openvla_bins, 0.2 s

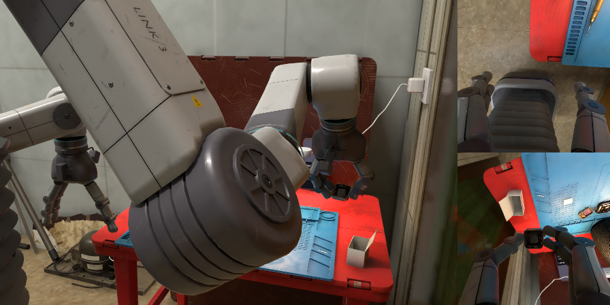R 213 71 740, 20 77 60, -88 -13 46, 29, tips 0 -24 146, 12 23 146, -12 22 146. L -305 139 796, 0 96 28, 96 8 -27, 126, tips 0 75 145, 12 -74 147, -12 -74 147. Camera 419, 0 -96 -28

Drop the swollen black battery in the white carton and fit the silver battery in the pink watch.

132 128 128 145 130 120 29 128 128 128 128 128 128 128 128 128 128 128 128 128 128 128 255 128 128 128 128 128 128 128 128 128
